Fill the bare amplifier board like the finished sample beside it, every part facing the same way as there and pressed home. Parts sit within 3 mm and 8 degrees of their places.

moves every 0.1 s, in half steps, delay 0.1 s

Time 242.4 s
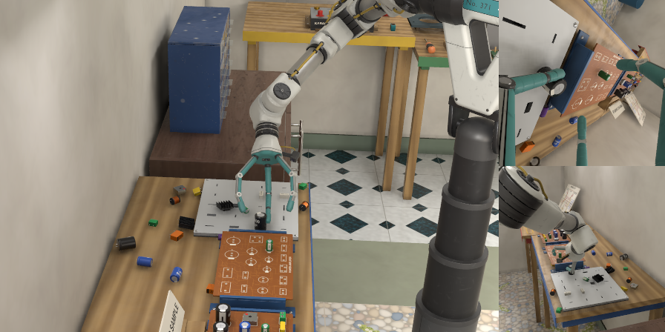C527 R517745664500561421489421439095t500465701i554531699m446532699e574653775

Rt500504496
Rt500505496
Rt500505498
Rt500506500
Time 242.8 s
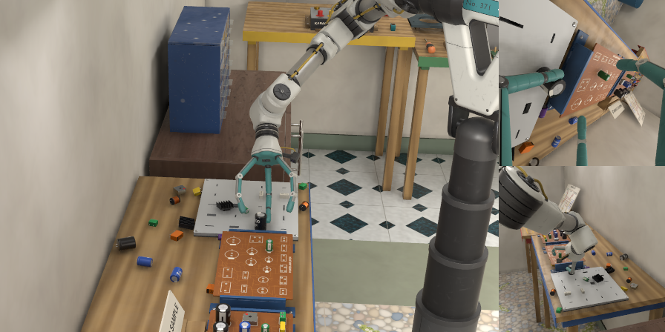C527 R517745664500561421489421440095t500464697i554531699m445532699e574654774

Rt500507502
Rt500507504
Rt500508504
Rt500507502
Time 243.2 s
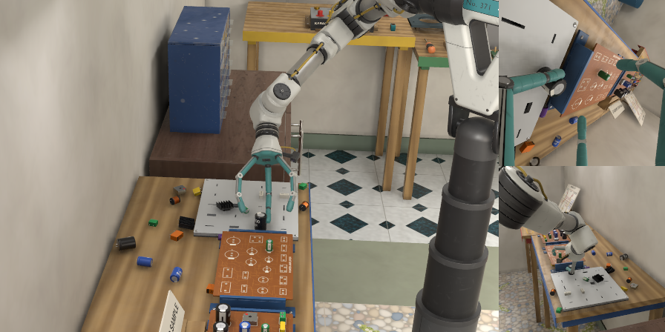C527 R517745665500561421489421439095t500465701i554531699m445532699e575654775

Rt500506499
Rt500503496
Rt500495496
Rt500493495
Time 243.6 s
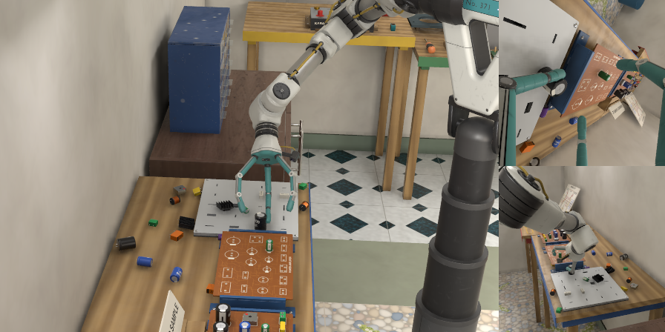C527 R517745664501561421490421439095t500465701i554531699m445532699e574653775

Rt500494495
Rt500498497
Rt500504501
Rt500506502
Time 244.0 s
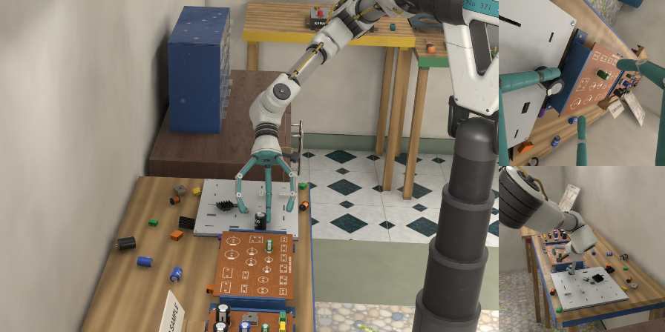C527 R517745663500561421489421440099t500459696i554531699m445532699e574654774

hold
hold
hold
hold
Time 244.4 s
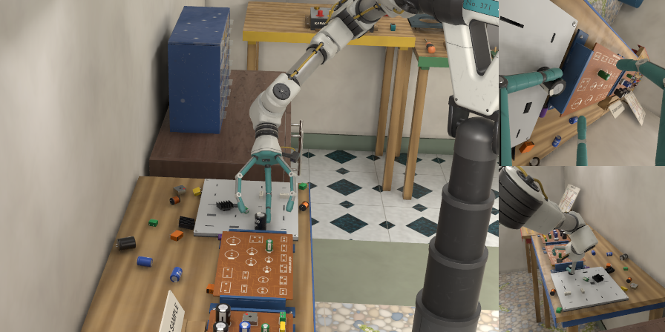C527 R517745664500561421489421439097t500461698i554531699m445532699e574654775

hold
hold
hold
hold
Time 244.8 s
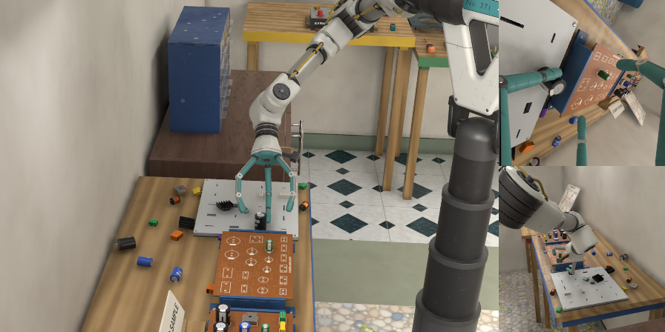C527 R517745664500561421489421439098t500460698i554531699m445532699e574654775

hold
hold
hold
hold
